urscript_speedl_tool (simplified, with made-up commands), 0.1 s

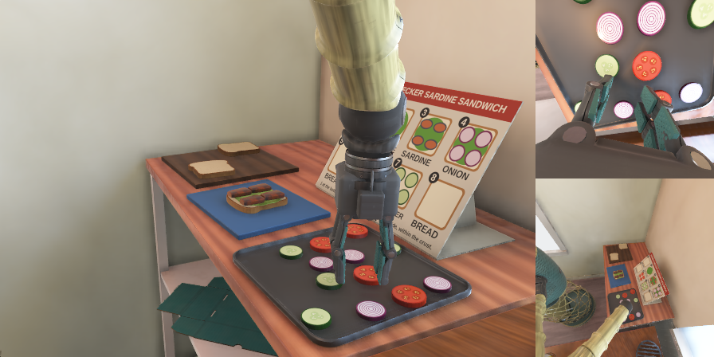R 136 340 621, -1 100 1, 100 1 -4, 48. Base. Camera 394, 0 32 95, 100 0 0

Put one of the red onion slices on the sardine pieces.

speedl(in_tool([-0.085, 0.026, 0.029, -0.01, -0.01, -0.51]), a=5)
rq_move(145)
set_base([0.000, 0.000, 0.00])
